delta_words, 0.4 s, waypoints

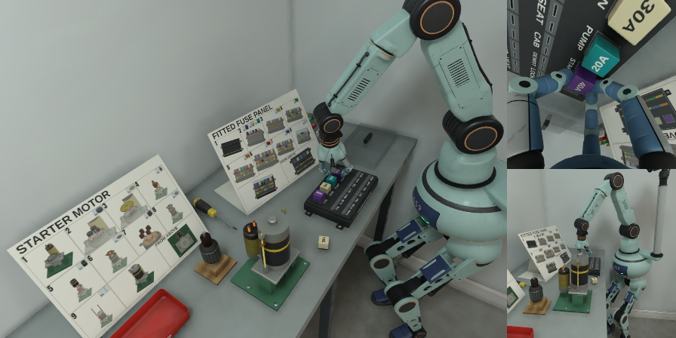R 212 712 889, 15 97 21, -81 0 58, 17, tips 0 -35 145, 3 4 144, -7 4 145. Base. Camera 774, -6 60 79, 100 10 0

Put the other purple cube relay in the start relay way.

R right 1 up 1 tipaway 0 open 23t500491500i513505502m492504501 B500500500
